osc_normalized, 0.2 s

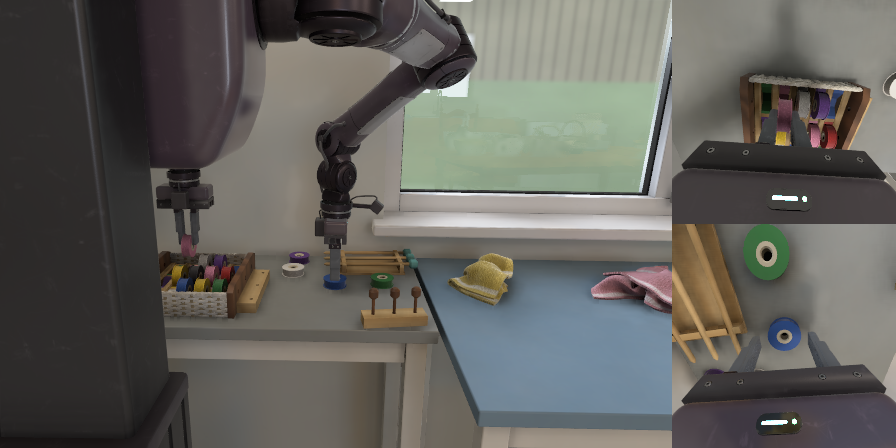R 500 -229 40, 0 1 -100, -100 2 0, 68. L 520 97 99, 0 0 -100, -1 -100 0, 18. Camera -468 -228 411, 96 0 -27, 0 -100 1

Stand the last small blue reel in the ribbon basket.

[0.000, 0.001, -0.076, 0.000, 0.000, 0.000, -0.23, 0.003, 0.000, -0.148, 0.000, 0.000, 0.000, 0.99]
